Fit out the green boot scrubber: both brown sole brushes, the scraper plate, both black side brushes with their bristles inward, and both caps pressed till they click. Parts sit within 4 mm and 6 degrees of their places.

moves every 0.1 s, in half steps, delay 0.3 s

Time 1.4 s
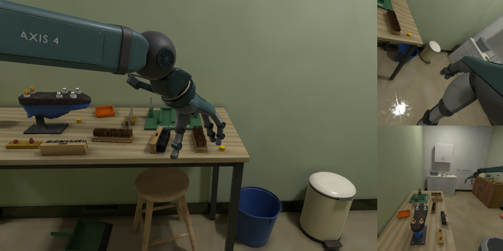C524 R507567378500600500577500564096t515488623i521606624m504606625e419505301

hold
R500496500
R500484500e500484500
R500468500e500466500
R500454500e500456500
R500446500e500456500
R500450500e500458500
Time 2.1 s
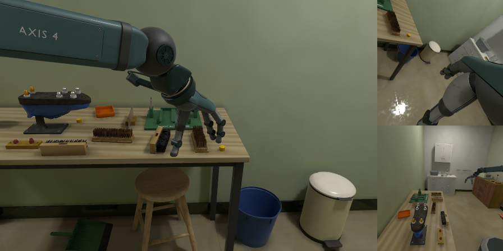C524 R507564378500600500577500564096t515488623i521606624m504606625e419504301

R500458500e500458500
R500460500e500458500
R500460500e500458500
R500458500e500458500
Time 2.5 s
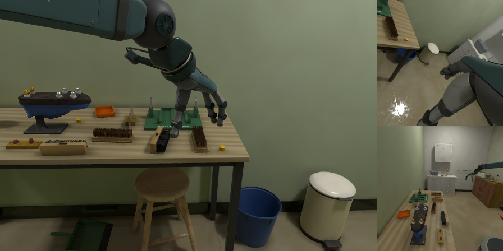C524 R507554378500600500577500564096t515488623i521606624m504606625e419494301

R500460500e500458500
R500466500e500458500
R500480500e500468500
hold
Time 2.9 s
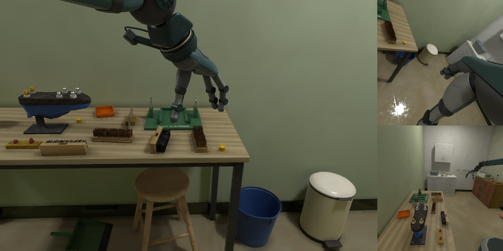C524 R507544378500600500577500564096t515488623i521606624m504606625e419483301

R500500500
hold
hold
hold
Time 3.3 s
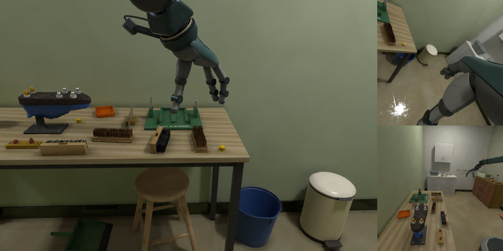C524 R507542378500600499577500564096t515488623i521606624m504606625e419479301

R498516497504508502500t500511501i500489501m500488500
R495534494511516504500
R493550490516522505500t500513501i500488500m500488500
R492560489520526507500t500503500i500499500m500500499
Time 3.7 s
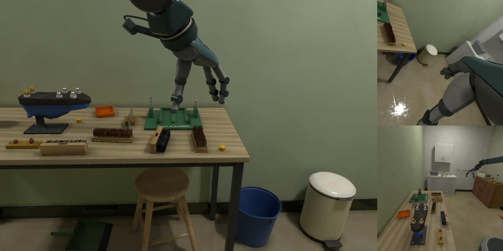C524 R507543378500600501578500562096t515490624i521602625m504604625e419479301

R489564488522528509500t500508501i500496501m500498500
R489566488522528509500t500502500i500498500
R490566487522528509500t500505500i500495500m500496500
R490568487522526509500t500507500i500494500m500496500
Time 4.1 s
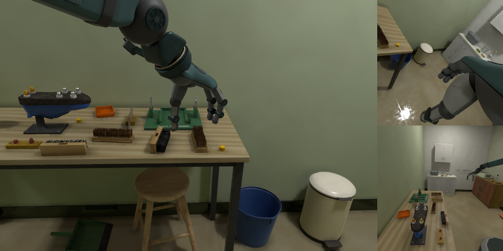C524 R505553377497599513587497549078t515501625i521593626m504595625e418478300

R489568488522526509500t500500499i500501500m500499500
R489568488522526509500t500497499m500499500
R489568488523526510500
R490568487523526510500t500497500
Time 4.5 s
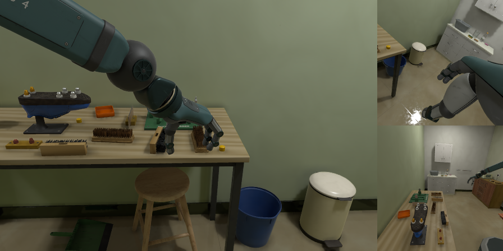C524 R503569375494595532596496528066t515508625i521587626m504591625e418478300

R490566487523526510500
R490562490522524509500
R491550492518518507500
R495536494514512505500
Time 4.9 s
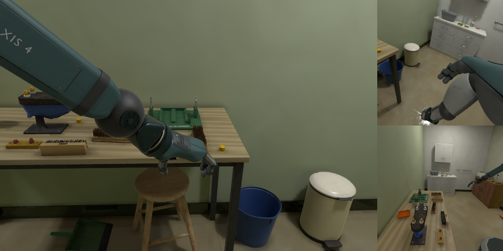C524 R500583373495588548600501508072t515503624i521591626m504590625e422480302

R496520495507506502500
hold
hold
hold
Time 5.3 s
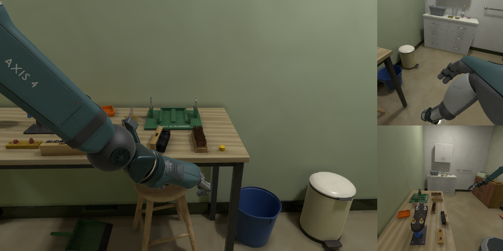C524 R499591372498582557600504498072t515503624i521591626m504590625e425483304

B502500501
B509500504
B519500508
B530500512
B539501516
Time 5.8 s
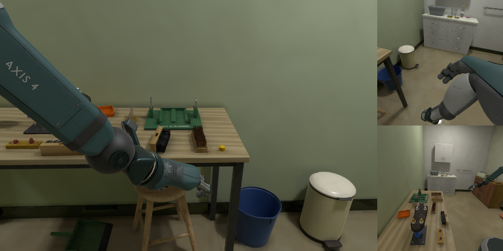C524 R499591373497582557600504499072t515503624i521591626m504590625e425483306

B547501520
B554501522
B560501523
B564502526
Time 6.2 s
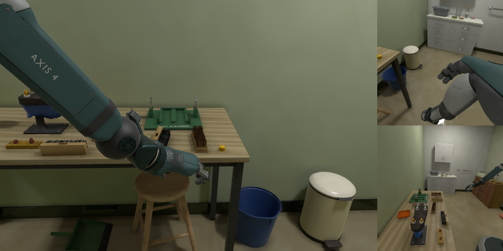C524 R498591387496582557600504502072t515503624i521591626m504590625e426483317

B568502528
B570502528
B570502528
B568502528
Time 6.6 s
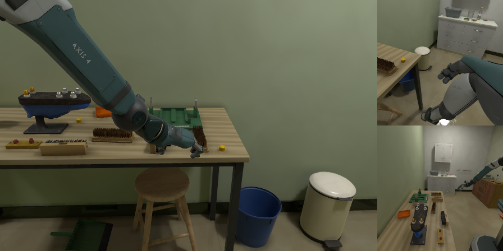C524 R495591419492582556600504509072t515503624i521591626m504590625e428483344

B565502526
B561501524
B556501521
B548501519
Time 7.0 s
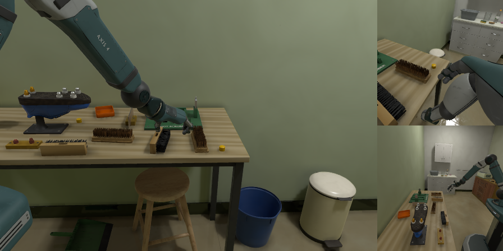C524 R488591456487582555598504517072t515503624i521591626m504590625e428483376

B540501517
B530501512
R500498497 B521500508
B510500503
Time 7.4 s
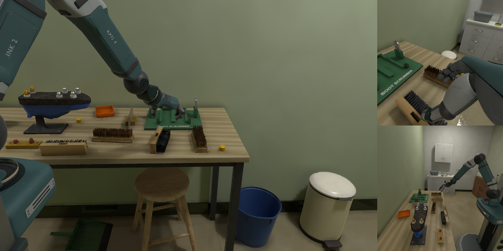C524 R481591486483582554597504524072t515503624i521591626m504590625e426483402

hold
hold
hold
hold
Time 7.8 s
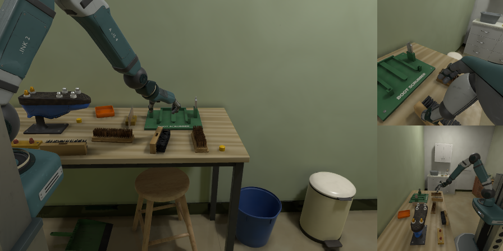C524 R477591498482582554596504526072t515503624i521591626m504590625e425483412

hold
hold
R498514494502504503500
R496528488508510507500
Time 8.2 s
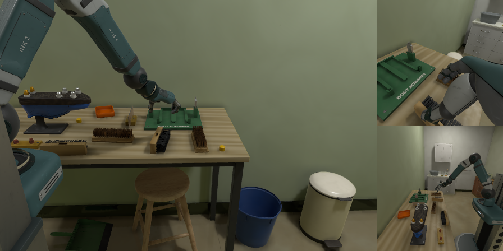C524 R477591498482582554596504526072t515503624i521591626m504590625e425483412

R494542482513516510500
R494550479514518512500
R493552478512518513500
R494548479511516512500
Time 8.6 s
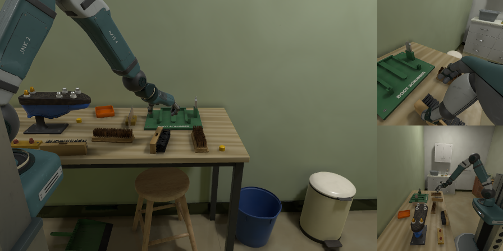C524 R476594497482581556597506523072t515503624i521591626m504590625e425484413

R495538484510514510500
R496528488508510507500
R498514494
hold
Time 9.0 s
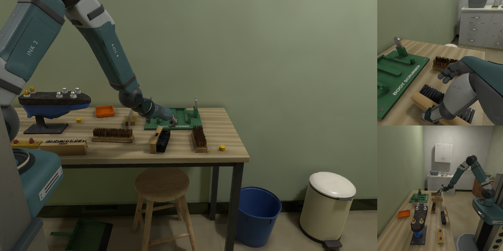C524 R475604493483573566598513512072t515503624i521591626m504590625e429488417

R500500500500500500500
hold
R500502500
R502520499
R502536499
R501540502
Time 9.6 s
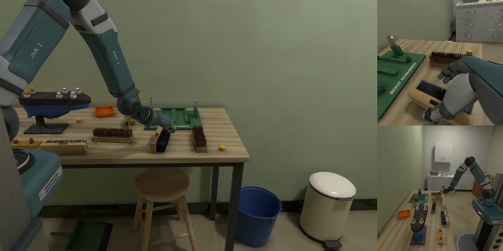C524 R475608491483570569598516508072t515503624i521591626m504590625e431490419

R501536502
R500532500
R499528498
R500516500
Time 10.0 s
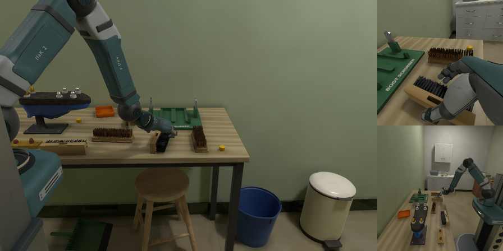C524 R475614491483570569598516508072t515503624i521591626m504590625e434494422

hold
R502500499
Rt500506500i500496500m500495500
hold
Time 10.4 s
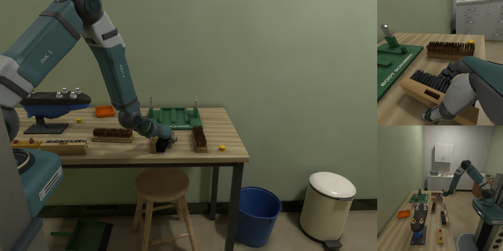C524 R475619491483570569598516508072t515503624i521591626m504590625e436498426

Rt500506500m500495500
Rt500505500i500496500m500495500
Rt500505500m500495500
Rt500505500i500496500m500495500
Rt500499500i500496500m500499500
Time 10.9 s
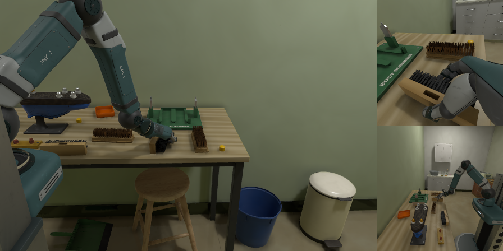C524 R475619491483570569598516508062t515509624i521587626m504585625e436498426

Rt500499500i500496500
Ri500501500
Rt500508500i500498500m500498500
Rt501514499i500494499m500496499
Rt501517498i500490499m500494499
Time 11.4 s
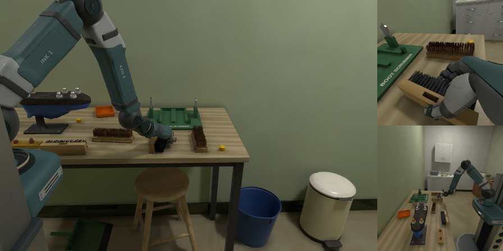C524 R475619491483570569598516508057t515510624i521582626m504582625e436498426

Ri500490499
Rt501516498i500489499m500492499
hold
hold
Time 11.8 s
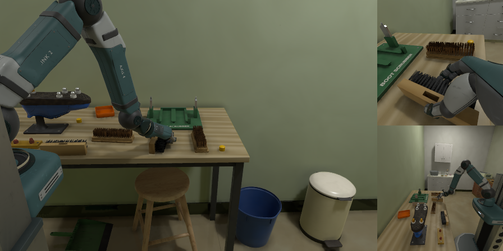C524 R475619491483570569598516508053t515514624i521582625m504582625e436498426

R500480500
R495462496
R474458482500498500500
R450466467500496500500
R440486460499494498500
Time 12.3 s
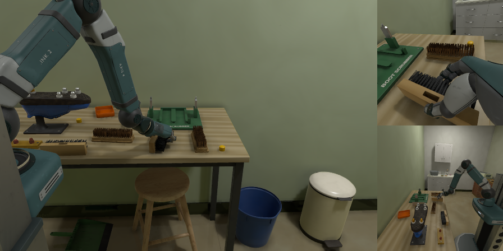C524 R475617491483570569598515508053t515514624i521581625m504581625e436497425

R441504462500492497500
R455520474
R472526486
R488532494
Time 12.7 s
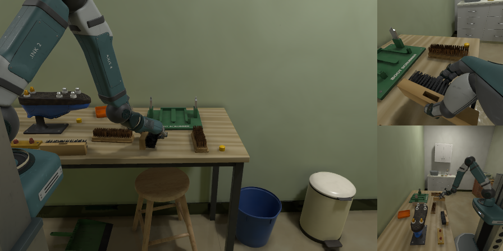C524 R465612484482571568598515511053t515514624i521581625m504581625e430490420

R496530498
R498520501498500501500
hold
hold
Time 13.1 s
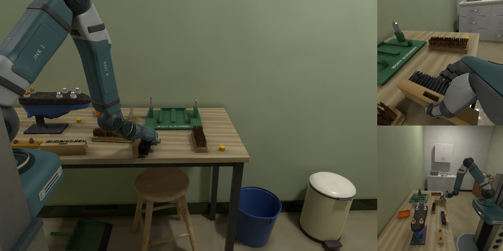C524 R460617481481570568598514513053t515514624i521581625m504581625e431492423

hold
Rt501512499i499492499m500494499
Rt500504500i500497500m500498500
Rt500499500i500501500m500501500
Rt500497500i500503500m500503500
Rt500496500i500505500m500505500
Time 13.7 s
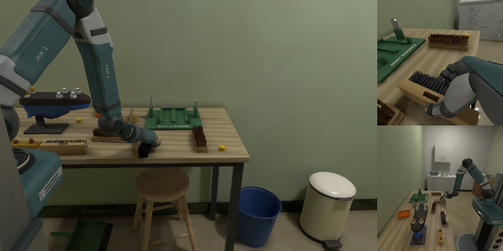C524 R460619481480571568598515513053t515513624i521581625m504581625e432494424

Rt500493500i500507500m500507500
Ri500504500m500504500
Rt500497500
hold
hold
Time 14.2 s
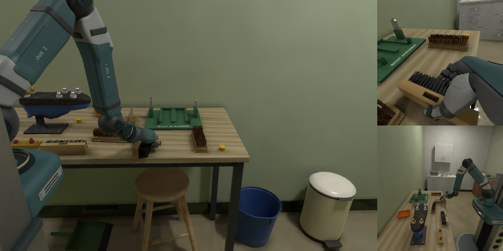C524 R460619481480571568598515513063t515508624i521587626m504587626e432494424

R499486498502500499500
R499468498
R499450498
R497440500499498498500t500505500i500496500m500495500
R490446507494488492500
